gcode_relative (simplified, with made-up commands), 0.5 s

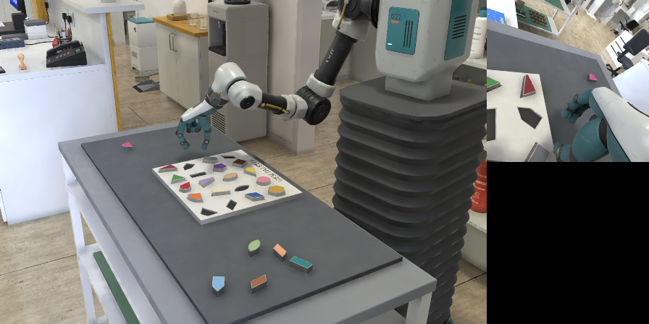R 447 -393 868, -1 0 -100, 63 -77 0, 37, tips 15 21 125, 23 73 125, 6 73 125, -10 41 66, -21 39 60. Base. Camera 1205 755 1426, -58 -71 -41, -77 63 0

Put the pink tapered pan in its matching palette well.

G91 G1 X54.5 Y-114.3 Z7.5 A-0.1 B-0.1 C10.6 S34.2
M100 (thumb) 0.2 0.2 0.5
M100 (index) 0.0 -0.3 0.0
M100 (middle) -0.2 -0.1 0.2
M100 (ring) 0.1 -0.5 0.1
M100 (little) -0.2 -0.1 -0.2
